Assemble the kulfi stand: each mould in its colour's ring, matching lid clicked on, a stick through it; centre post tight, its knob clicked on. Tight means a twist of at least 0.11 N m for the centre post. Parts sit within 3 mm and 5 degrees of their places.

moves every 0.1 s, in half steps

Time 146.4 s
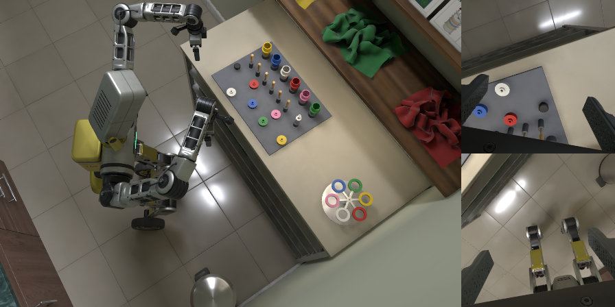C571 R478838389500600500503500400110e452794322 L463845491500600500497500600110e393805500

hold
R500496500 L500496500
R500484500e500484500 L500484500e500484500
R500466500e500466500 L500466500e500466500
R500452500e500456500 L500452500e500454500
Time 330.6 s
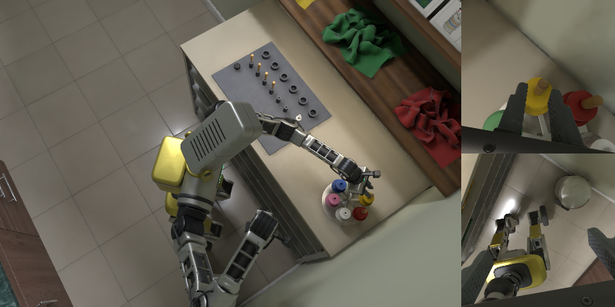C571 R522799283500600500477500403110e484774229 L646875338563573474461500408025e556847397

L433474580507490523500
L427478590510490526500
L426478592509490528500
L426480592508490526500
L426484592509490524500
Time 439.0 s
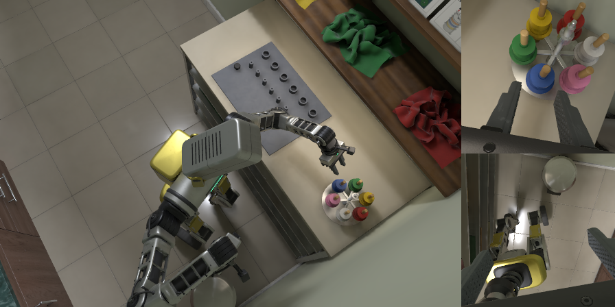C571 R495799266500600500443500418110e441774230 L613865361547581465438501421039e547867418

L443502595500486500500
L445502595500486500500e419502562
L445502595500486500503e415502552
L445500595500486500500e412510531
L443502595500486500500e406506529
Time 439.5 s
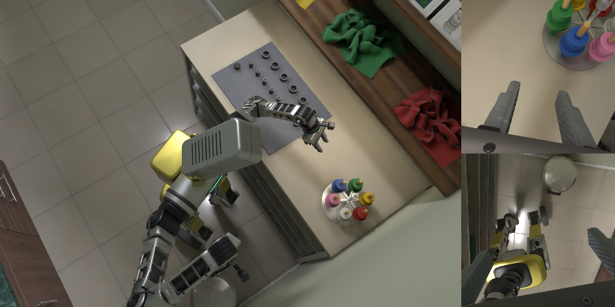C571 R495799266500600500443500418110e441774230 L597865386552580470449501414042e525870430

L443502595500484500500e407504523
L443502597500484500500e405500515
L443502597500486500500e406500505
L443504597500486500503e401488507
L443506595500486500500e404488499
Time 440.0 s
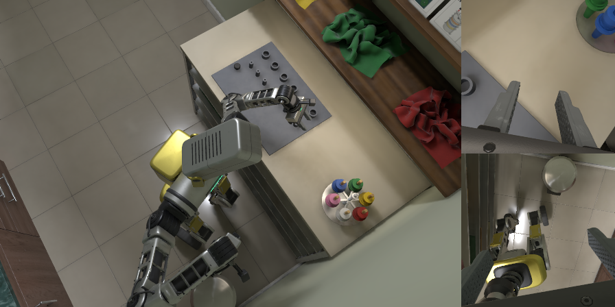C571 R495799266500600500443500418110e441774230 L582865411556580477461501408043e499870434

L441510593500486500503
L439514591500484500500
L435516589500484500500
L433518587500486500500
L433522585500486500500
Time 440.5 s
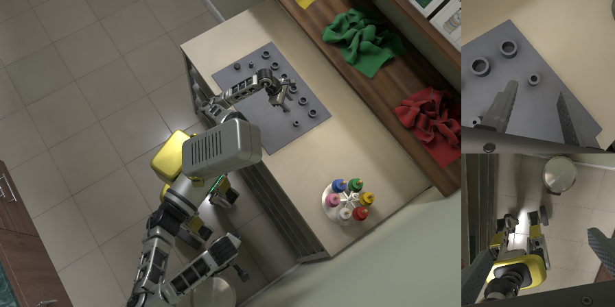C571 R495799266500600500443500418110e441774230 L565868435559579484473501404046e478869427

L434528583500484500500
L432530580500484498500e456500462
L430530580500486498500e464500466
L430530578500486500500e469496474
L430530578500486500500e475492483
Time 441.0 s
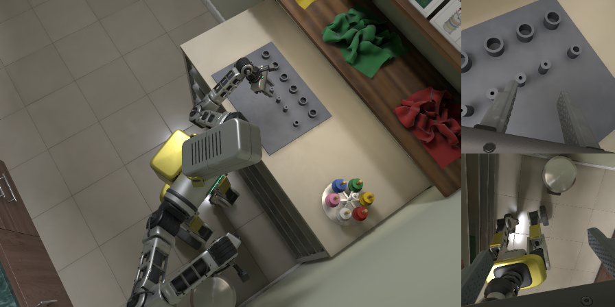C571 R495799266500600500443500418110e441774230 L546876457562578492487501401046e466868418

L430532578500486500500e479492487
L430532578500486500500e482490493
L432530578500486500503e486490499
L430530580500484500500e490488505
L430530580500484498500e493488510
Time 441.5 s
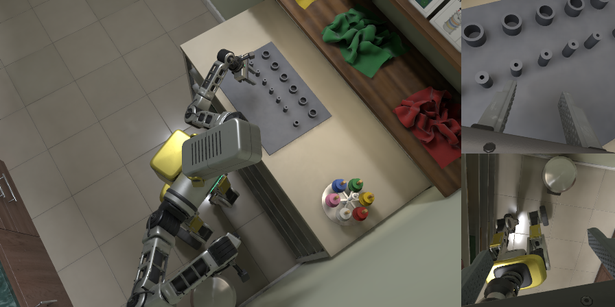C571 R495799266500600500443500418110e441774230 L527884478563578500500500400049e462865417

L430530578500486498500e497486516
L432530578500486500500e501484524
L432530578502486500500e505482528
L432528576502486500500e506478532
L444524565500488500500e508478532
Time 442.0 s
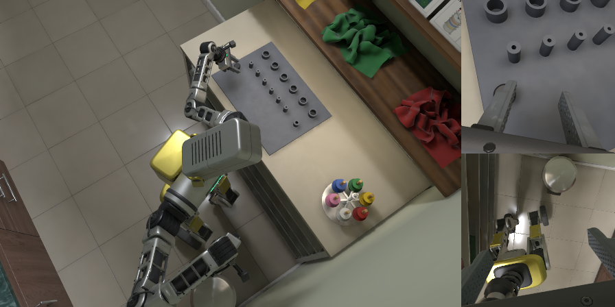C571 R495799266500600500443500418110e441774230 L508892499564577508513500401049e463861424

L457518550500490500500e508482528
L474512531
L487506515500496502500
L496502506
hold
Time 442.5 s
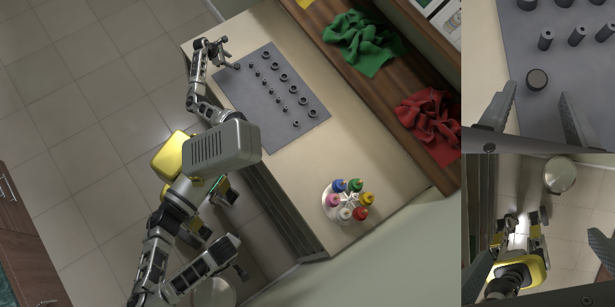C571 R495799266500600500443500418110e441774230 L501895506563577511518500402049e464857428

hold
L508512502
L516526503502500500500
L524536503
L526542505
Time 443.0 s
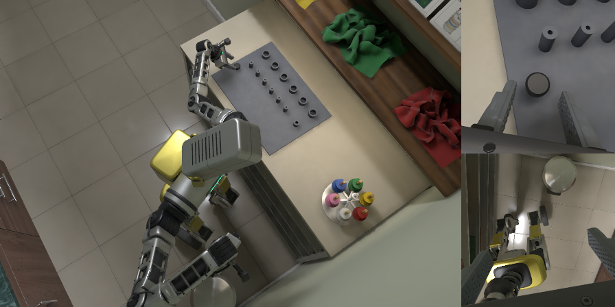C571 R495799266500600500443500418110e441774230 L504901507563577512518500402049e466859428

L526540505
L524538503
L518528503
L512520503
L508508502
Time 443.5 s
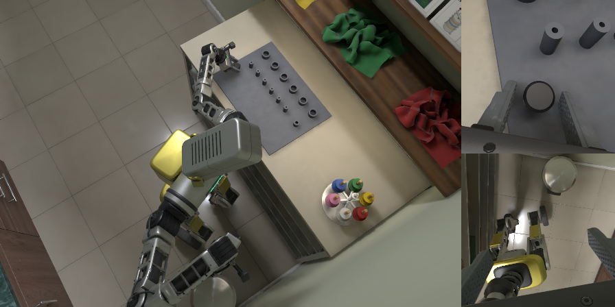C571 R495799266500600500443500418110e441774230 L509909508563577512518500402049e470861430

L504502500
hold
L498500500500500500470
hold
hold
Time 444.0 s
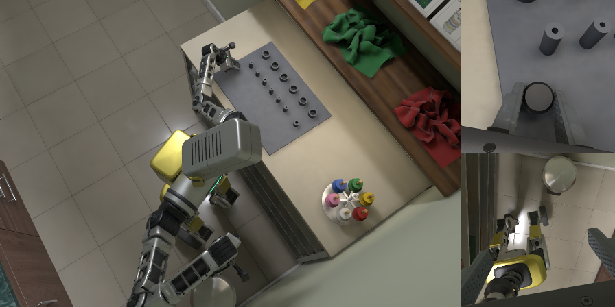C571 R495799266500600500443500418110e441774230 L509909508563577512518500402032e470862430

hold
L502496500
L504480496e498506494
L509466486e491506485
L528464457500506500500e484514471
L550468431500512500500e482522459
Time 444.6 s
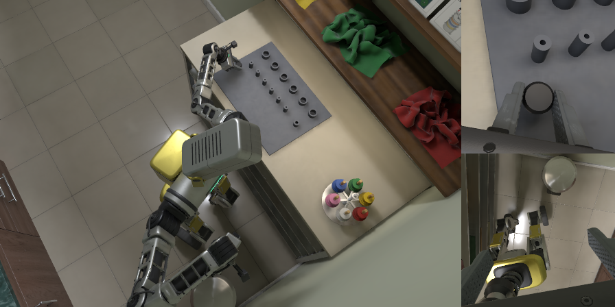C571 R495799266500600500443500418110e441774230 L512903504563577511516501401032e468863426

L563472415500516498500e486526453
L567472409498516498500e490524457
L567474405498516498500e494522460
L567472407498516498500e498520466
L567472407498516500500e501518472
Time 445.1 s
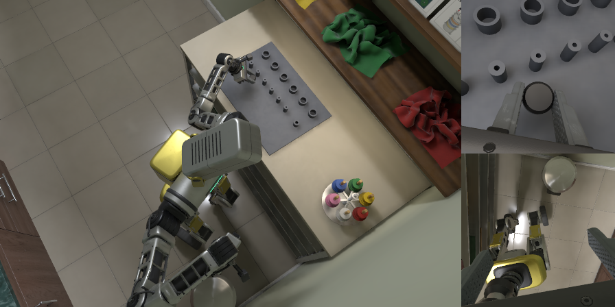C571 R495799266500600500443500418110e441774230 L530895481564577503503501400032e466869415

L567474407500516500500e505518476
L567474407500516500500e507516480
L567472407498516498500e513514487
L567472407498516498500e516514493
L567472407500516500500e522514497
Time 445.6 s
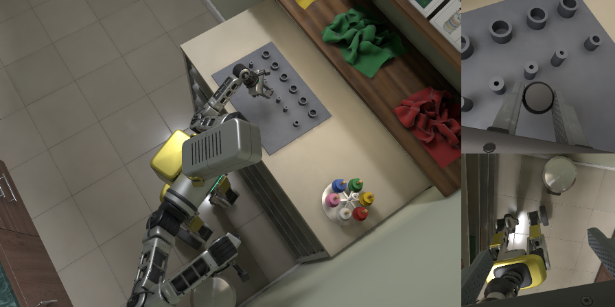C571 R495799266500600500443500418110e441774230 L548888456564577493489501401032e468874410

L567472407500516500500e526514503
L565472409500516500500e532514510
L565474409498516500500e539514514
L565472409498516500500e547514519
L565472409500516500500e555512521
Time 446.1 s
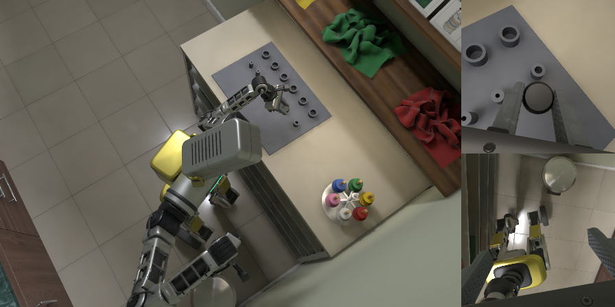C571 R495799266500600500443500418110e441774230 L566881431562577484474500403032e478877413

L565472409500516498500e563512523
L565472409500516498500e573510526
L565472409498516500500e583508526
L565472409498516500500e591502523
L565472407500516500500e595498519
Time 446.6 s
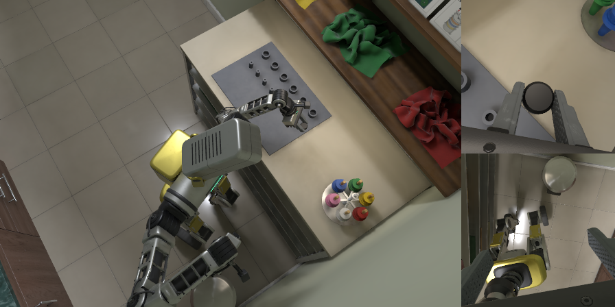C571 R495799266500600500443500418110e441774230 L584873407559577475460500408032e498880420

L565472407500516500500
L565472409500516498500
L565472409498516498500
L565474409498518500500
L567476407498520500500e603474483
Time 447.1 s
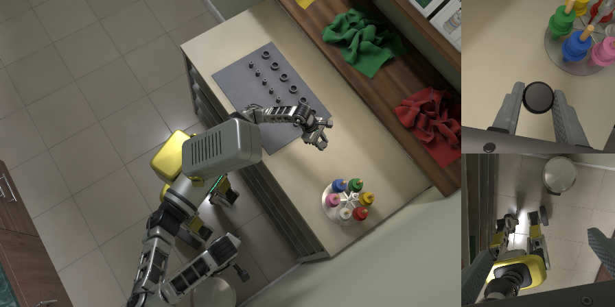C571 R495799266500600500443500418110e441774230 L602866382554577467447501415032e526875423

L567480407498520500500e596474473
L567482407498516498500e588472467
L567484407498512498500e582472458
L567488405498512498500e575472448
L565492407498512500500e567474441
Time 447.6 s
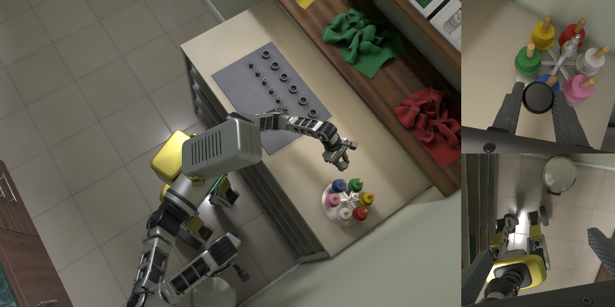C571 R495799266500600500443500418110e441774230 L620862358549577459436501423032e550867413

L556496421498512500500e553478443
L543500436498510498500e537484452
L528500457498508498500e522490467
L513500479
L505500490
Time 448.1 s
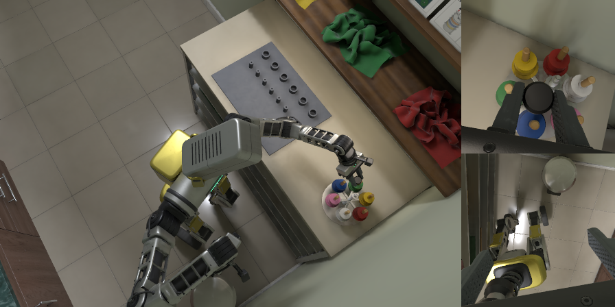C571 R495799266500600500443500418110e441774230 L630861344546577456430501428032e559863403

hold
hold
hold
L503502484
L508504464
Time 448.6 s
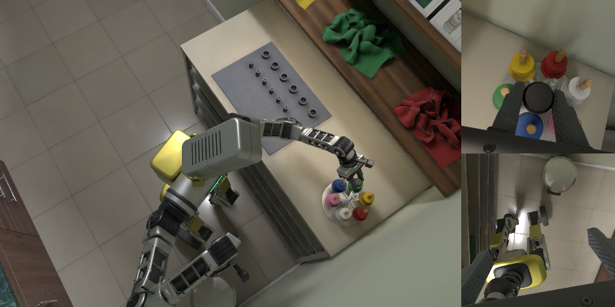C571 R495799266500600500443500418110e441774230 L631862341546576455430500429032e560863402

L511508448
L511512447
L506516462
L503518486
L500520498
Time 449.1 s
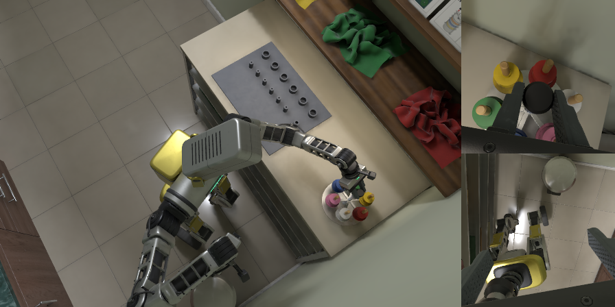C571 R495799266500600500443500418110e441774230 L633866332546576455430501428032e562863395

L500518502
L500520500500502502500
L500524500
L500524500500500500500
L498530502
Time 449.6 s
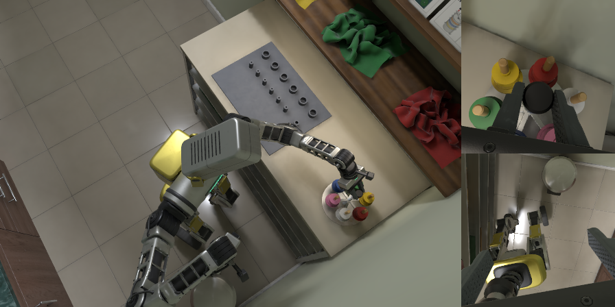C571 R495799266500600500443500418110e441774230 L633869332547575454430500429032e560865396

L500532502
L500530500
hold
hold
L500516500e498504492
L500502502
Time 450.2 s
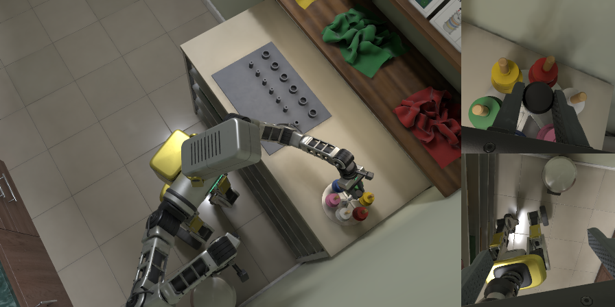C571 R495799266500600500443500418110e441774230 L633869332547576454430500429032e559865396

L500500502
L500500502502500502513
hold
hold
hold
L498496500
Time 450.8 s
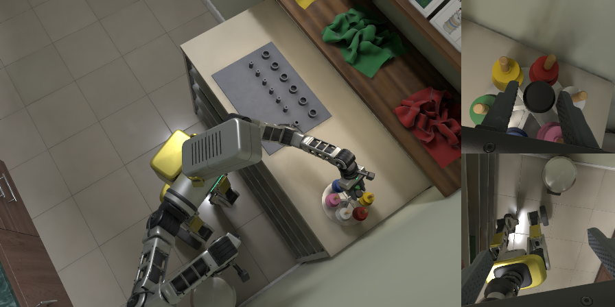C571 R495799266500600500443500418110e441774230 L633869332546577455430500429045e560865396

L494484504
L489472511500500500512
L479466523
L466470534500500500539
L449482551e474514543
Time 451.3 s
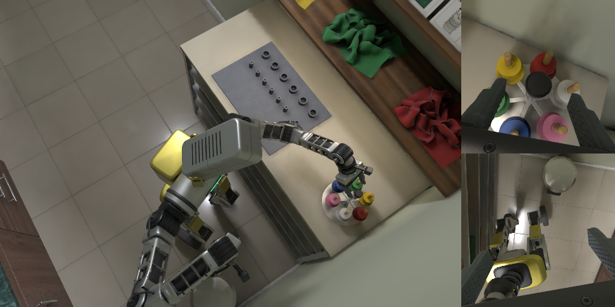C571 R495799266500600500443500418110e441774230 L628862337546577455430500429087e560864400

L437494563500500500516
L432500568
L432502566500500500505
L443502555e454516544
L458502542e465514526
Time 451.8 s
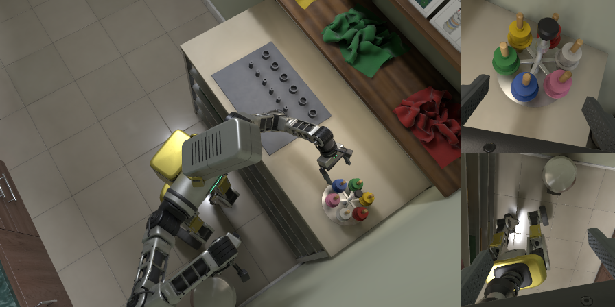C571 R495799266500600500443500418110e441774230 L611861353547576455430501429108e547869414

L475502527
L487502513
L494502506
hold
L500500500
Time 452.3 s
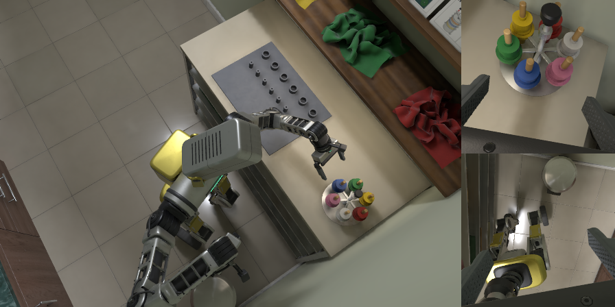C571 R495799266500600500443500418110e441774230 L607861357546576455430500429108e544870417

hold
hold
hold
hold
hold
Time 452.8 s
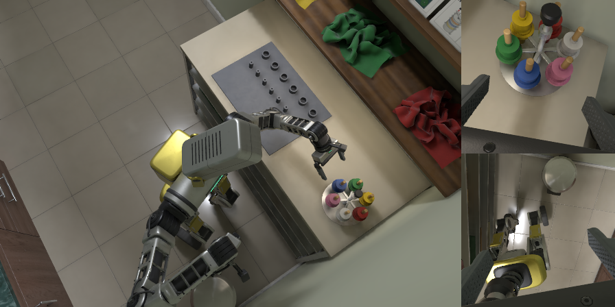C571 R495799266500600500443500418110e441774230 L607861357546577455430500429108e544870417

hold
hold
hold
hold
hold
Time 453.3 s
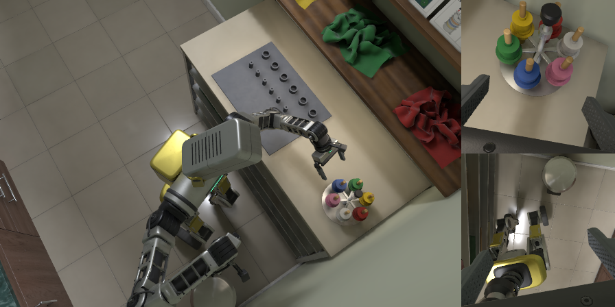C571 R495799266500600500443500418110e441774230 L607861357546577455430500429108e544870417

done
